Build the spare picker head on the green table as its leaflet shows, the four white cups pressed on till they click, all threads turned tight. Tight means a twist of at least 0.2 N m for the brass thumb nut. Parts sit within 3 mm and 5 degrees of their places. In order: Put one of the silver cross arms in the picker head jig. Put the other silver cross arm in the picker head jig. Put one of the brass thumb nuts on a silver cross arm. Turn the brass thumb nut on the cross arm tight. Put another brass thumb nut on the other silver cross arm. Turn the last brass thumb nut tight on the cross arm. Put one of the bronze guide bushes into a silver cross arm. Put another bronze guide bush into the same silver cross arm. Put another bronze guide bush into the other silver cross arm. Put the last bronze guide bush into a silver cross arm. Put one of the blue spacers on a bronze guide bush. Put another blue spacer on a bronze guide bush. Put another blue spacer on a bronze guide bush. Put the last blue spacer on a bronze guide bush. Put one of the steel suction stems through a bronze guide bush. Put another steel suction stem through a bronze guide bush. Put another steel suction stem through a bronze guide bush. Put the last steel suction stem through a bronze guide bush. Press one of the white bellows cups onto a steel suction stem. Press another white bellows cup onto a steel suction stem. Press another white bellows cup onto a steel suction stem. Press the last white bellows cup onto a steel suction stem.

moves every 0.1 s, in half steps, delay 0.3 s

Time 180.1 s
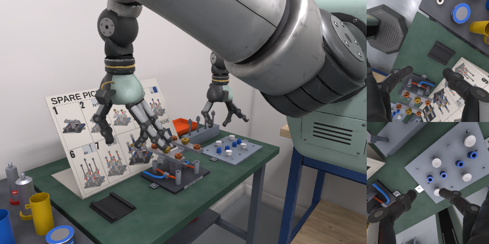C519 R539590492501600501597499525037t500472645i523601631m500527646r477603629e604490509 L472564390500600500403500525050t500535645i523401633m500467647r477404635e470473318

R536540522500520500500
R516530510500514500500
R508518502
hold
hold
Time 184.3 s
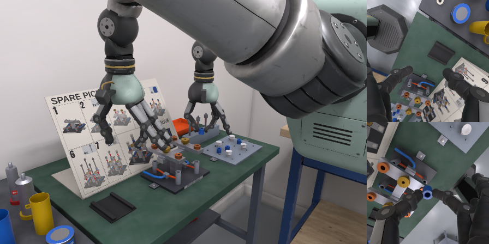C519 R519580455500600501600500495012t500484644i523578645m500514646r477582643e573480492 L472564390500600500403500525050t500535645i523401633m500467647r477404635e471473318

R469512453
R481514474r500498501
R494510491
hold
hold
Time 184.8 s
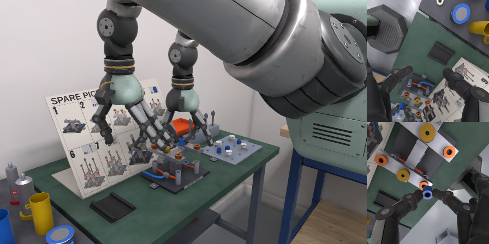C519 R503581433501600501600499495012t500484644i523578645m500514646r477580644e557482476 L471564389500600500403500525050t500535645i523401633m500467647r477404635e471473318

R502498498
hold
R502504500
R502508502498500498500
R502510502499500496500
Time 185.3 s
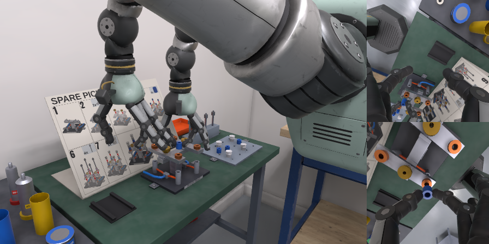C519 R502583432500600500600500495012t500484644i523578645m500514646r477578645e555484475 L472564390500600500403500525050t500535645i523401633m500467647r477404635e471473318

R502510500
R502510500500500498500
R502508500
R502508500
R504506501
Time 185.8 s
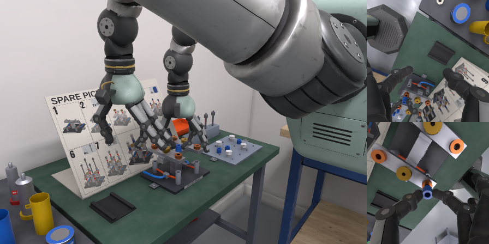C519 R501585432502600500600498496012t500484644i523578645m500514646r477578645e554485475 L471564390500600500403500525050t500535645i523401633m500467647r477404635e471473318

R504504499
R502504498
hold
hold
hold
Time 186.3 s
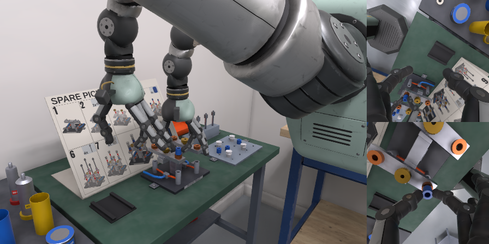C519 R501587432503600500600497495012t500484644i523578645m500514646r477578645e553487474 L471564390500600500403500525050t500535645i523401633m500467647r477404635e471473318

hold
R504498501
R506498501
hold
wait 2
Rt500504499m500494498
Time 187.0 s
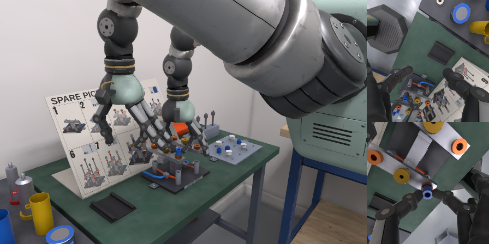C519 R501588432503600500600497496012t500484644i523578645m500514646r477578645e553487474 L471564390500600500403500525050t500535645i523401633m500467647r477404635e471473318

Rt500499500m500499500
R504500501m500501500
Rt500499500
R504498501t500499500m500501500
R502494500t500499500i500502499m500502500r500502499
R504482501t500495500i500503499m500506500r500503499
R507470506t500491500i500513493m500509500r500513493
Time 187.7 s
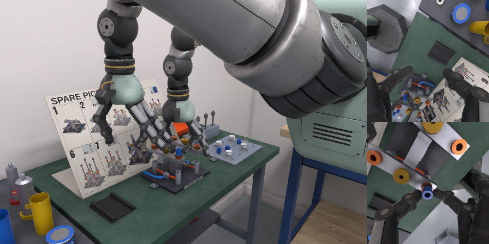C519 R502588432503600500600497496016t500482644i523578645m500515646r477578645e553487475 L471564390500600500403500525050t500535645i523401633m500467647r477404635e471473318

R523466525500498500500t500491500i500517490m500509500r500514492
R541470549500496500500i500516490r500517489
R555480569500494500500i500512491m500504500e557478552
R565490581500492500500i500508494r500509493e569482561
R570496586500492502500i500505496e575490562
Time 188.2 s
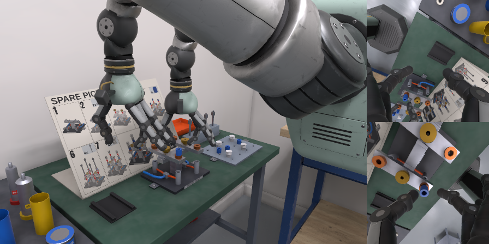C519 R504582436503600500600497497033t500474645i523592637m500524646r477591639e557484477 L471564389500600500403500525050t500535645i523401633m500467647r477404635e471473318

R570502586500492500500r500503497
R569506584500492500500
R566510585500492500500i500501499r500501499
R568512586500492500500i500502498r500504497
R567516583502494500500
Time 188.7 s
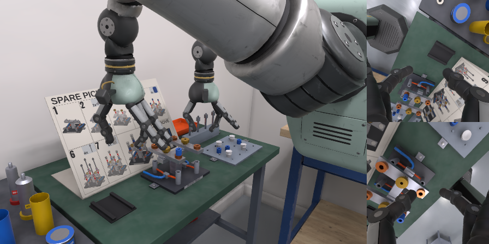C519 R520580456502600500600498503038t500472645i523602630m500527646r477602630e576480493 L472564390500600500403500525050t500535645i523401633m500467647r477404635e470473318

R569520584502494500500r500502498e579510531
R569522584500492500500
R565522581500492500500i500503497
R565528581502492500500
R563534578502492500500
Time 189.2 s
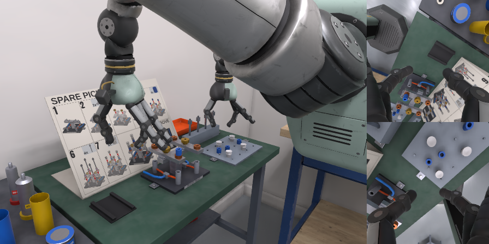C519 R540585481501600500599499511038t500472645i523601631m500527646r477603629e599483506 L472564390500600500403500525050t500535645i523401633m500467647r477404635e470473318

R563540578500494500500e567530514
R555546569500494500500e555538511
R542550554502494502500e541548510
R528546532502496500500e523540509
R514532513502498500500e507526506
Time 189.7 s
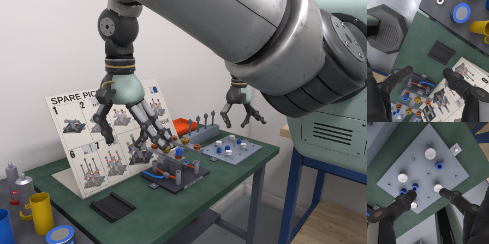C519 R557595503501600499598500518038t500472645i523601631m500527646r477603629e621490511 L472564390500600500403500525050t500535645i523401633m500467647r477404635e471473318

R505516503e497520504
hold
hold
hold
hold
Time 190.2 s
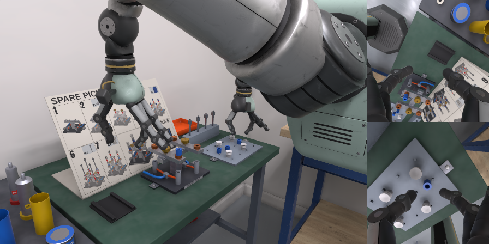C519 R562604510500600500598500521038t500472645i523601631m500527646r477603629e628499513 L472564390500600500403500525050t500535645i523401633m500467647r477404635e471473318

hold
R498498498
hold
R501498496
hold
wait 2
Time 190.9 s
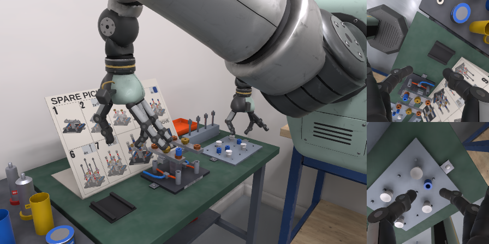C519 R561604510500600500598500521038t500472645i523601631m500527646r477603629e628499513 L472564390500600500403500525050t500535645i523401633m500467647r477404635e470473318

R500516498t500503500i500502498m500497500
R502532498t500506500m500494500
R502536500t500509500m500491500
R500530500t500511500m500489500e495532505
R502518498t500501500m500498500
Rt500505499i500501499m500493498r500496503
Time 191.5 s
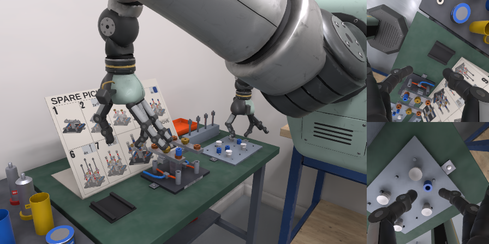C519 R562608509500600500598500521033t500474645i523600631m500525646r477603629e627501514 L472564390500600500403500525050t500535645i523401633m500467647r477404635e470473318

Rt500501500i500503497m500498500r500499500
Rt500504501i500503497m500497501r500501499
Rt500499500m500501500
Rt500502499i500502498m500495498r500500501
Rt500505498i500499501m500490496r500496504
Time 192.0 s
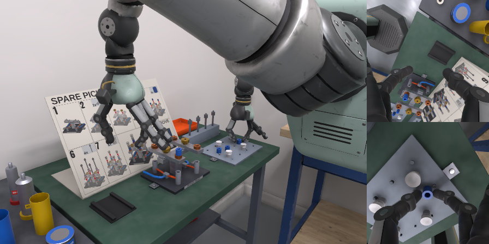C519 R562612509500600500598500521016t500482644i523599632m500515646r477600631e626505514 L472564390500600500403500525050t500535645i523401633m500467647r477404635e470473318

R500496498t500507497i500496503m500489496r500494505
R500486498t500507497i500494504r500494505
R500472498t500508497i500494505r500494505
R497456493i500493504r500494505
R493442486i500493504r500493505
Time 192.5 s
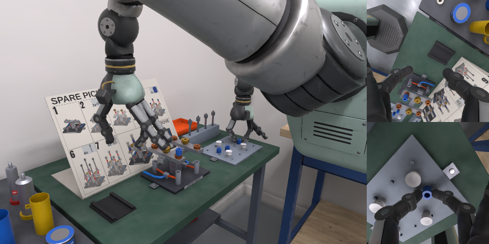C519 R562612509500600500598500521013t500482644i523597634m500513645r477599632e626505514 L472564390500600500403500525050t500535645i523401633m500467647r477404635e470473318

R480434469i500493504e481458494
R465432450i500493504e461452492
R454436437i500493504r500496502
R447446428r500496503
R442456423i500496502r500495503e425464487
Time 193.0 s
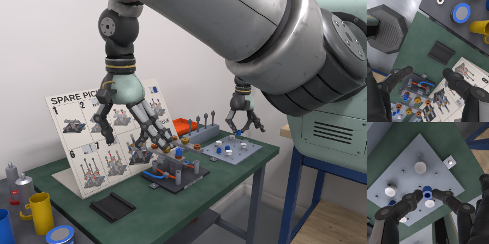C519 R559600506499600500598501521013t500483644i523586641m500513645r477590639e627499513 L472564390500600500403500525050t500535645i523401633m500467647r477404635e470473318

R440464422e417458479
R439468420m500490496r500500499
R439472418i500499500r500500499
R440478416i500499500r500498501
R440482416r500495503e412482461
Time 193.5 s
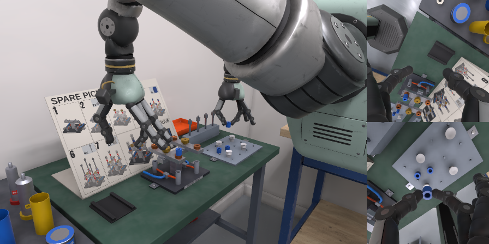C519 R544586487500600501598500521012t500483644i523579645m500513645r477584643e609488510 L472564390500600500403500525050t500535645i523401633m500467647r477404635e471473318

R439486418e416466450
R439490418e417472446
R444496423e426490452
R453504433e435504458
R467510454
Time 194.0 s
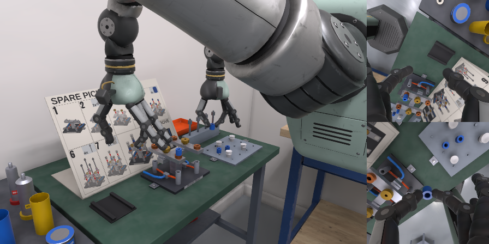C519 R529581467500600501598500521012t500483644i523578645m500513645r477581644e586481500 L472564390500600500403500525050t500535645i523401633m500467647r477404635e471473318

R481512474
R494508489
hold
hold
hold
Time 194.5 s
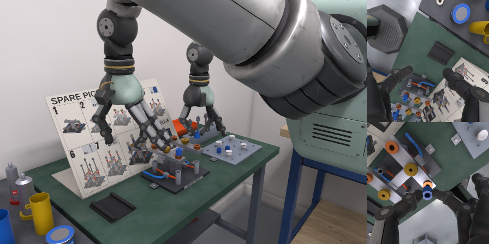C519 R515582450500600501598499521012t500483644i523578645m500513645r477579645e570481489 L471564390500600500403500525050t500535645i523401633m500467647r477404635e471473318

hold
hold
R504500503
hold
hold
R504498501
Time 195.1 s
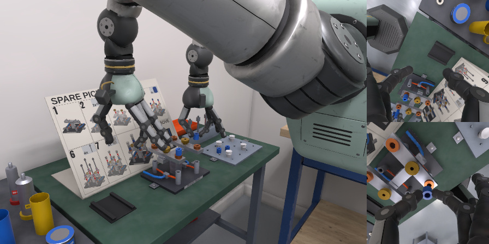C519 R515582449500600501598500521012t500483644i523578645m500513645r477579645e570481489 L471564390500600500403500525050t500535645i523401633m500467647r477404635e471473318

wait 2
R504500501
R504504499498500498500
R507508497
R505508497
R505508497
R504508499500500498500
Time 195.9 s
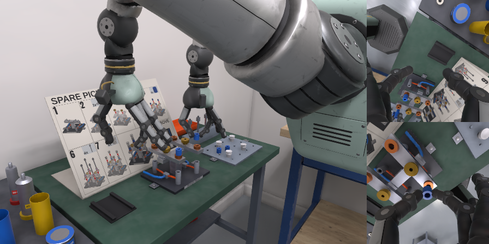C519 R515583450500600500598500521012t500483644i523578645m500513645r477579645e570482490 L471564390500600500403500525050t500535645i523401633m500467647r477404635e471473318

R504506499
R504506499
R504508501
R504508501
R504506501
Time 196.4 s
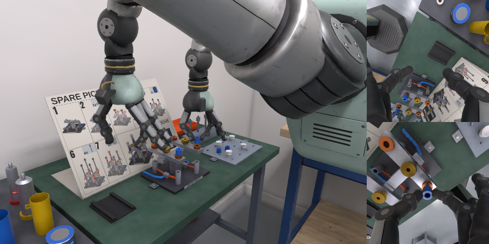C519 R516585449502600500598498521012t500483644i523578645m500513645r477579645e569483489 L471564390500600500403500525050t500535645i523401633m500467647r477404635e471473318

R502506498
hold
hold
R504500501
hold
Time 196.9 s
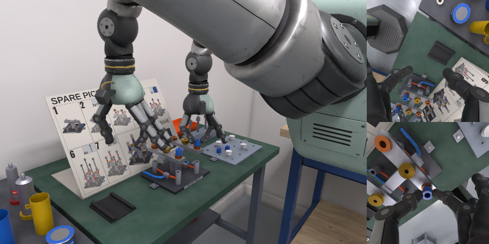C519 R516588449502600500598498521012t500483644i523578645m500513645r477579645e568485489 L471564390500600500403500525050t500535645i523401633m500467647r477404635e471473318

hold
Rt500504499m500495498
Rt500499500m500499500
Rm500501500
Rt500499500
R502498500t500499500m500501500
R502494500t500499500m500501500
R504482501t500495500i500502499m500505500r500502499
R507472504t500491500i500512493m500510500r500512493
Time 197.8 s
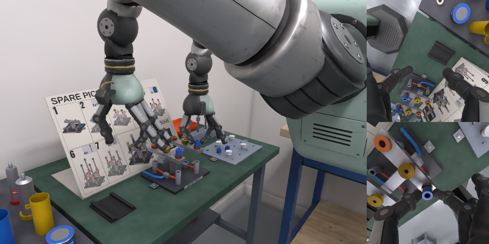C519 R516588449502600500598498521016t500482644i523578645m500515646r477579645e568485489 L471564390500600500403500525050t500535645i523401633m500467647r477404635e471473318

R518470522500506500500i500514492m500510501r500517489
R530474545500512502500i500514492r500516489
R542492566500518502500i500511493r500512491
R551512580500520500500t500498500i500509493m500502500r500508494e564508546
R554528587500520500500i500508494r500505496e564516544
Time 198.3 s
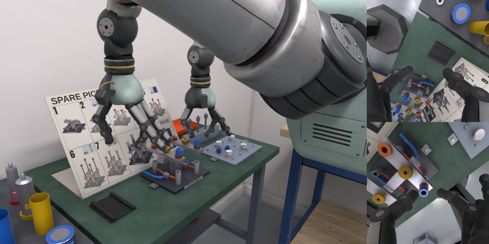C519 R518582452502600500598498518033t500474644i523589639m500524646r477592638e571482491 L471564389500600500403500525050t500535645i523401633m500467647r477404635e471473318

R550536584500522502500e565524542
R551546580502522502500i500503497
R548550573502520500500r500501499
R540556563502520500500i500501499
R531556547500518500500i500502498
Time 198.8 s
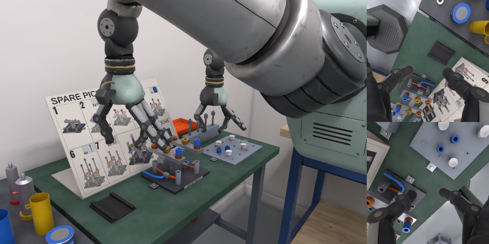C519 R531588474501600499600499498038t500472644i523602630m500527647r477601630e589485503 L472564390500600500403500525050t500535645i523401633m500467647r477404635e471473318

R521546529500512500500r500502498
R509534514502508502500i500504497
R504518503
Ri500503497
Ri500501499
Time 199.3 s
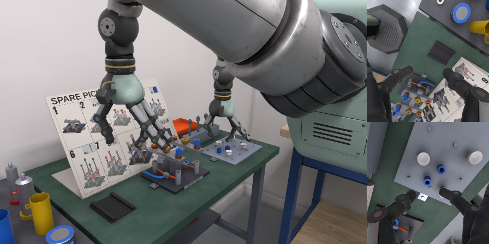C519 R539603487501600499599499483038t500472644i523599632m500527647r477601631e599494510 L472564390500600500403500525050t500535645i523401633m500467647r477404635e471473318

hold
hold
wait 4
R500516498t500502500m500497500r500502498
R500532500t500506500m500493500
R502536500t500509500m500490500
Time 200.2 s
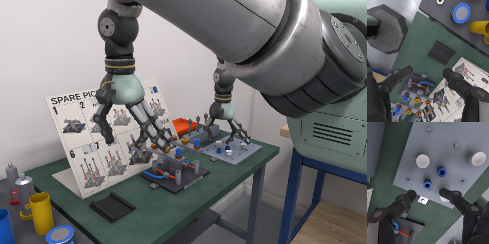C519 R539604488500600500598500482038t500472644i523603629m500527647r477601631e600496510 L472564390500600500403500525050t500535645i523401633m500467647r477404635e471473318

R502530500t500511500m500489500
R502518498t500510501m500495500
R502506498t500504501m500495500
Rt500502500m500499500
Rt500502499i500499501m500494498r500502499
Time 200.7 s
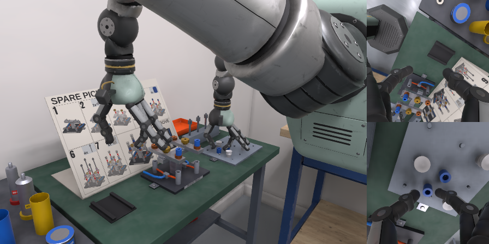C519 R539610488500600500598500482025t500477644i523603629m500520647r477600631e598500510 L472564390500600500403500525050t500535645i523401633m500467647r477404635e471473318

Rt500505497i500494505m500490496r500499501
Rt500507497m500487495r500495504
Rt500507497i500494505r500494505
R502496498t500508497i500494505m500488495r500494505e495492497
R502486498i500494505r500494505
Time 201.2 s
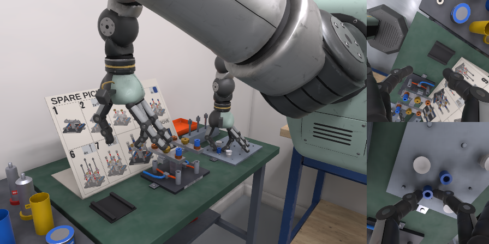C519 R539612488500600500598500482014t500483645i523601630m500514646r477601631e597501510 L472564390500600500403500525050t500535645i523401633m500467647r477404635e471473318

R500474498i500493505r500494505
R498458498
R495448495
R481436484i500496502
R467428473
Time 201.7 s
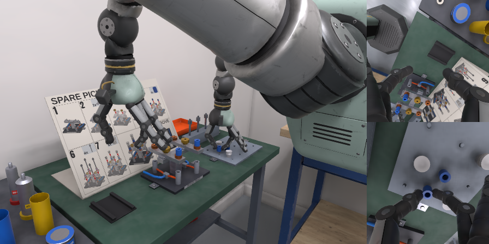C519 R539610487500600500598500482012t500484644i523592638m500514646r477592638e598499510 L472564390500600500403500525050t500535645i523401633m500467647r477404635e471473318

R450430463i500496502r500501499
R438440455i500495503m500488496
R433452449e429468459
R426458444e424474454
R428468444
